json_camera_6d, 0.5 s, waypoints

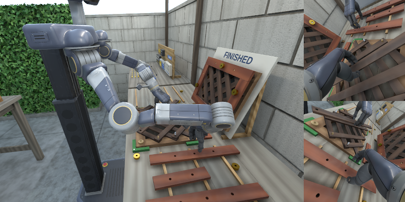R 193 184 641, 4 90 43, -12 -43 90, 60, tips 15 9 124, 24 84 126, 6 85 125, -10 40 66, -22 40 59. L 60 65 865, 5 90 43, -81 -22 55, 25, tips 15 -26 124, 24 -66 126, 6 -66 126, -10 -42 56, -22 -42 51. Base. Camera 536, -4 -90 -43
{"right": {"position": [0.193, 0.184, 0.641], "rotation": [-0.992, 0.086, -0.092, -0.120, -0.427, 0.896], "gripper": 0.060, "thumb": [0.015, 0.009, 0.124], "index": [0.024, 0.084, 0.126], "middle": [0.006, 0.085, 0.125], "ring": [-0.010, 0.040, 0.066], "little": [-0.022, 0.040, 0.059]}, "left": {"position": [0.060, 0.065, 0.865], "rotation": [-0.587, 0.376, -0.717, -0.808, -0.219, 0.547], "gripper": 0.025, "thumb": [0.015, -0.026, 0.124], "index": [0.024, -0.066, 0.126], "middle": [0.006, -0.066, 0.126], "ring": [-0.010, -0.042, 0.056], "little": [-0.022, -0.042, 0.051]}, "base": [0.000, 0.000, 0.000]}

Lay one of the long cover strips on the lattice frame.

{"right": {"position": [0.193, 0.184, 0.641], "rotation": [-0.992, 0.086, -0.092, -0.120, -0.427, 0.896], "gripper": 0.060, "thumb": [0.015, 0.009, 0.125], "index": [0.024, 0.084, 0.126], "middle": [0.006, 0.085, 0.125], "ring": [-0.010, 0.040, 0.066], "little": [-0.021, 0.039, 0.059]}, "left": {"position": [0.064, 0.087, 0.865], "rotation": [-0.625, 0.359, -0.693, -0.779, -0.229, 0.584], "gripper": 0.011, "thumb": [0.016, -0.038, 0.121], "index": [0.023, -0.060, 0.124], "middle": [0.006, -0.059, 0.123], "ring": [-0.011, -0.042, 0.057], "little": [-0.021, -0.042, 0.050]}, "base": [0.000, 0.000, 0.000]}
